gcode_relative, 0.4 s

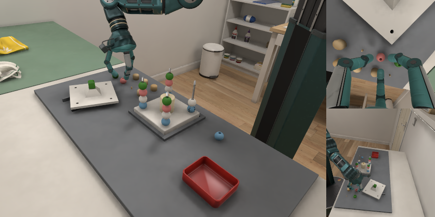R 569 57 58, 0 0 -100, 53 -85 0, 39, tips 0 -28 152, 24 14 153, -24 14 153. Base. Camera 425 835 429, -1 -83 -56, -100 -2 5

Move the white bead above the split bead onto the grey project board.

G91 G1 X-21.1 Y18.6 Z46.5 A-0.1 B-0.1 C-15.4 S38.8
